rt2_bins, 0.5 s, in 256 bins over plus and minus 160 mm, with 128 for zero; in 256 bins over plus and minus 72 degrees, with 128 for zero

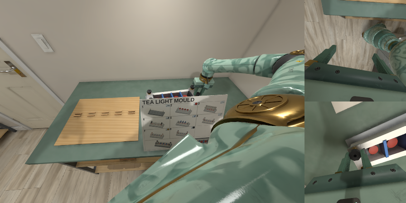R 315 -611 969, 1 0 -100, 62 78 0, 31. L 344 290 1196, 0 0 -100, -70 -72 0, 110. Base. Head -37 49. Camera 100 -48 1467, 53 -40 -75, -60 -80 0

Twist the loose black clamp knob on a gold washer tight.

0 128 128 128 128 128 28 255 128 128 128 128 128 128 0 128 128 128 128 128
